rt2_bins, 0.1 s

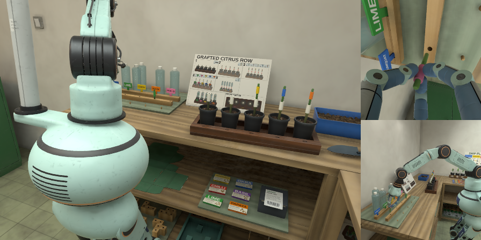R 593 410 115, 26 18 -95, -88 46 -15, 8, tips 0 -13 146, 10 6 147, -10 6 146. Base. Camera -594 -481 474, 86 33 -39, 36 -93 2

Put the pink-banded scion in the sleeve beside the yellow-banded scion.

0 126 119 137 128 128 126 255 128 128 128 128 128 128 128 128 128 128 128 128
